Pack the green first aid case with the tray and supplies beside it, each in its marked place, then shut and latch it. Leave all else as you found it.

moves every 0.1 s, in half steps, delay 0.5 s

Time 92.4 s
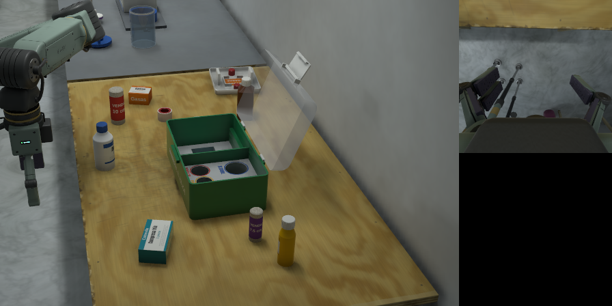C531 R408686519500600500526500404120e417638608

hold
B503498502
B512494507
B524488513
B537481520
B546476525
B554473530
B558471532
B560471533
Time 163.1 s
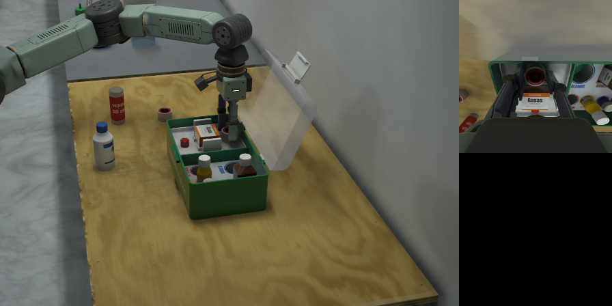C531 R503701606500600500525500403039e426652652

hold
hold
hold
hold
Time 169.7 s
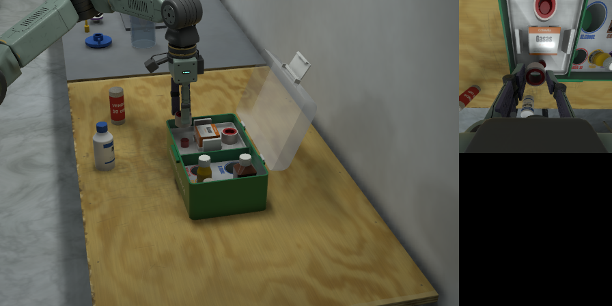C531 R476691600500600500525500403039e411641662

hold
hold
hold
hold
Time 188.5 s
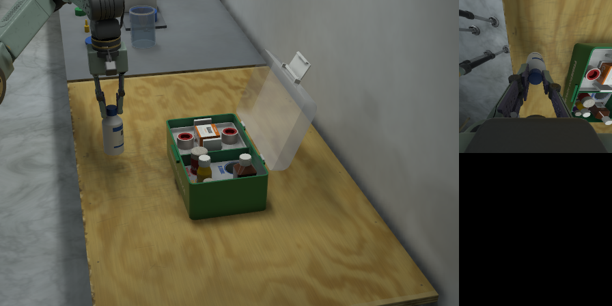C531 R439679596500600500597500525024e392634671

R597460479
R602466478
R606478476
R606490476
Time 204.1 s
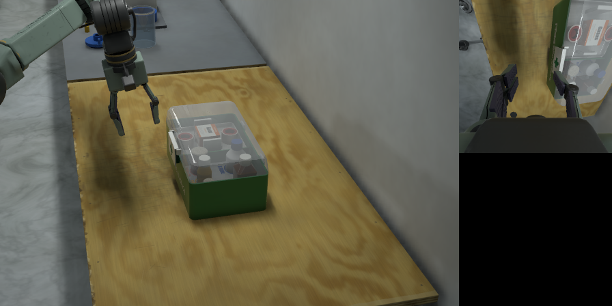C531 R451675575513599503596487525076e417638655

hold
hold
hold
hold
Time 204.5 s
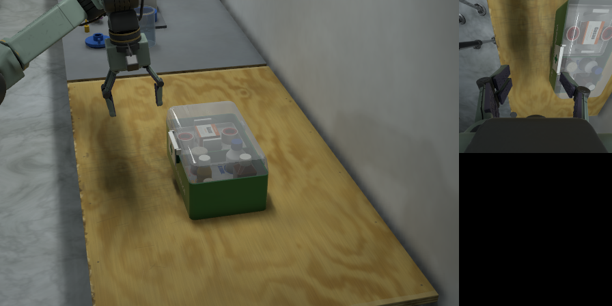C531 R451669574508600502596492525090e417636654

hold
hold
hold
hold
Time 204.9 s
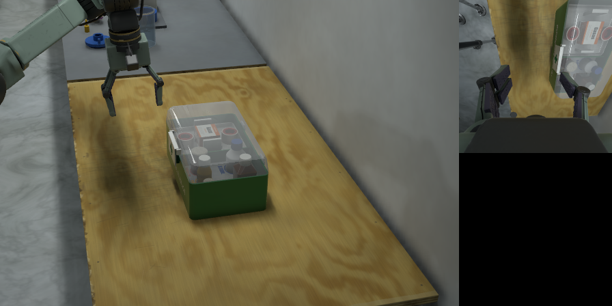C531 R451669574508600502596492525090e417636654

hold
hold
hold
hold
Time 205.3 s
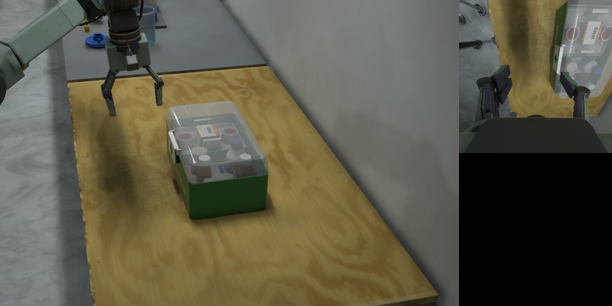C531 R451669574508600502596492525090e417636654

done
